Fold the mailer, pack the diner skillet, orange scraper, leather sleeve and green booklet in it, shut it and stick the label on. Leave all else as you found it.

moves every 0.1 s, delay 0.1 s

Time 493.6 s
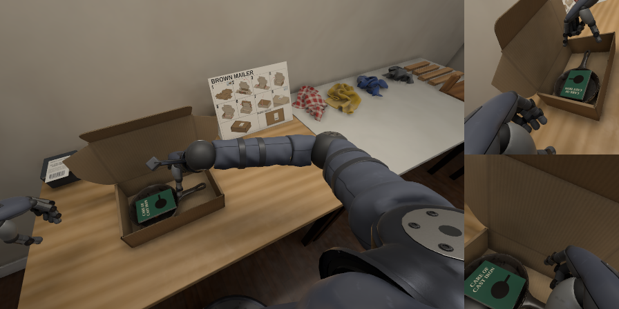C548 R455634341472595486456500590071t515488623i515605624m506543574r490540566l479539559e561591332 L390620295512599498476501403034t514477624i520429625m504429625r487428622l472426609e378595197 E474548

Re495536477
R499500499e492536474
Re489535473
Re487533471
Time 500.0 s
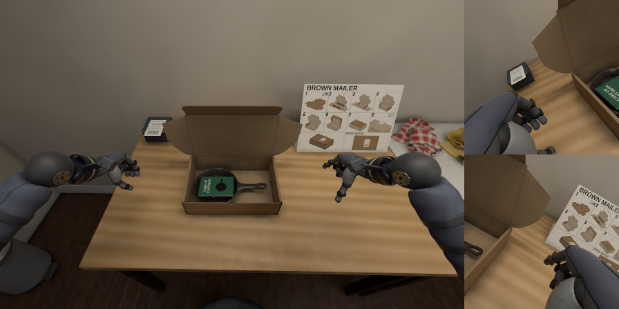C548 R576626334479598500500500600072t515488623i516605624m506543580r490539568l479538560e620609243 L426626335521598500499500400034t514477624i520429625m504429625r487428622l472426609e376599243 E500548

Rm499558531r496563543l493553543
Rr498551520l491563522
Rm500521501r502529503l495542501
Rr501513498l499519493
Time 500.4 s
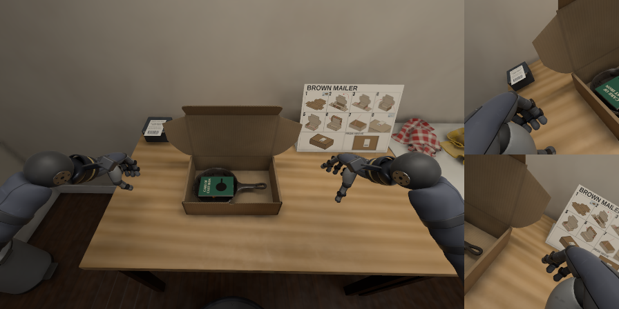C548 R576626334479598500500500600096t515488623i521605625m504600626r486593624l473584610e620609243 L426626335521598500499500400034t514477624i520429625m504429625r487428622l472426609e376599243 E500548

Rl501508496
hold
hold
hold
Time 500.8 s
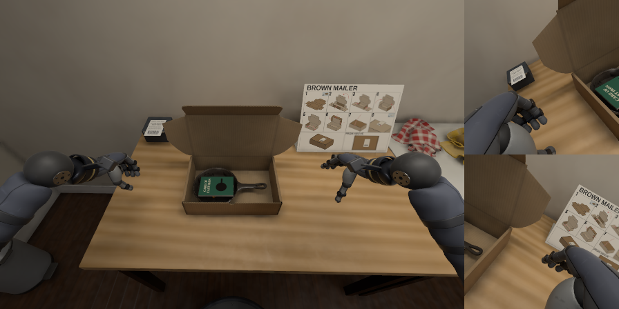C548 R576626334479598500500500600096t515488623i521605625m504606626r487606622l472604602e620609243 L426626335521598500499500400034t514477624i520429625m504429625r487428622l472426609e376599243 E500548

hold
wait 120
R494485518500500507500t500514502i500491501m500492500r500492500l500494503 L507485518500501493500t501498500r500502500l500502500
R488471536500500513500t500517502i500488501m500488500r500488500l500491505 L513470536500501486500t501492499i500503500m501501500
R487468546500500516500t500515501i500488500m500489500r500488500 L515467547499502484500t501498500i501500500m501500500
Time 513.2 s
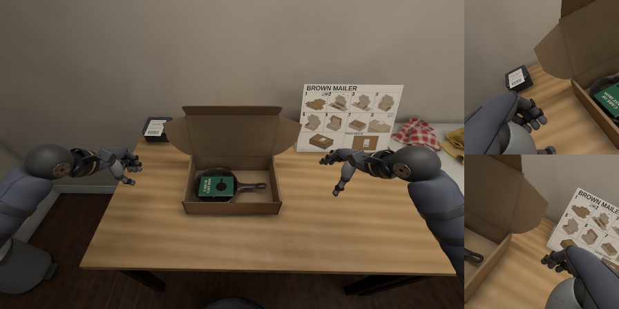C548 R574622340472596500500500600090t515495624i521599626m504602626r487602622l472601604e619610247 L429622341528596500499501400033t515476624i520429625m504429625r487429622l472427609e377600247 E500548

R487471548500500517500t500510500i500490500m500489500r500488500l500495503 L514471548499502484500t501493499i500503500m500502500
R489474549501500517500t500510500i500489500m500489500r500488500l501491503 L511475549500501483500t500503500i500501500m500501500
R492478549501500518500t500512500i500489500m500488500r500488500l501490502 L509479550501501482500i500501500
R493483552501500518500t500511500i500489500m500488500r500488500l500489501 L508483553501501482500
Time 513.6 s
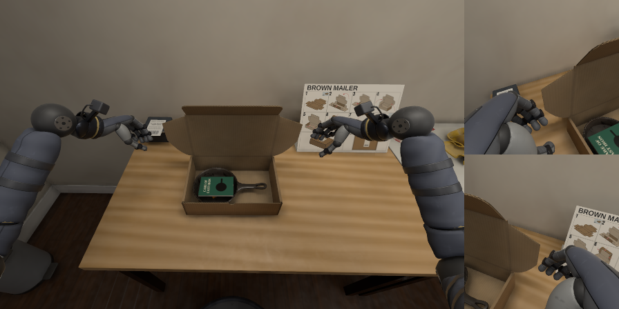C548 R568609360449586500500500600060t515510625i521584626m504587626r487585622l473591608e612609267 L435609361551586498496500400027t516473624i521431625m504431625r487430622l472428609e385602266 E500548

R493487552501501517500t500509500i500489500m500488500r500488500l500487500 L508488553500501483500
R490498538501501513500t500505500i500496500r500493500l500491500 L511498540500500487500
R485509521501501507500t500508498i500495499m500497499r500494500l500491500 L514508522501500493500
R482515507501501503500t500501500i500496500m500496500l500496500 L517515506501499497500
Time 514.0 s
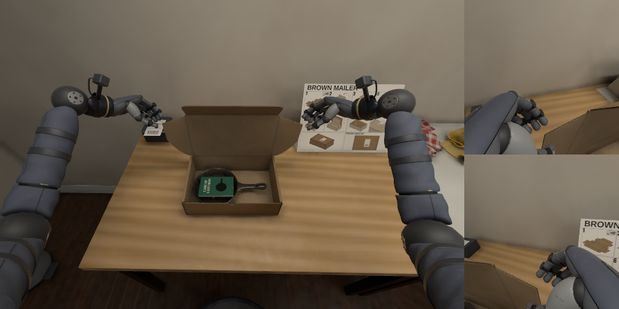C548 R563606378432573500499500600038t515521625i521574626m504574626r487573622l473576609e602606281 L440606380568573496494500400030t515476624i521431625m504431625r487430622l472428609e398601283 E500548

R481518500t500505499i500496499m500497499l500496500 L519518499501499499500
R480521499t501516496i500490498m500494499 L520521498
R482521500t500503500i500495500m500495500r500495500l500495500 L518521499t500497500i500503500m500503500r500504500l500504500
R489513500t500500501i500498501l500495500 L512513500i500504500m500504500r500505500l500505500
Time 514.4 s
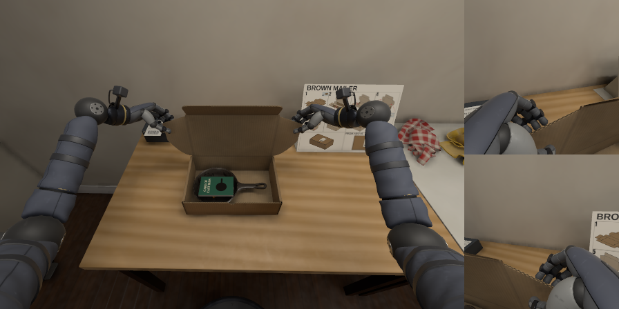C548 R554614380430572501500499600020t516532622i521565624m504569625r487570622l473572609e597611282 L449613381570572497494502400030t515476624i521431625m504431625r487430622l472428609e402606284 E500548

Rt499497502i500499501m500496500r500494500l500495500 Lt500497500i500504500m500504500r500505500l500505500
Rt500501501i500496500m500495500r500494500l500495500 L500499499t500497500i500504500m500504500r500505500l500506500
Rt500503500i500495500m500495500r500494500l500495500 Li500504500m500504500r500505500l500506500
R500500500t500504500i500496500m500496500r500494500l500495500 Lt500497500i500504500m500504500r500505500l500506500
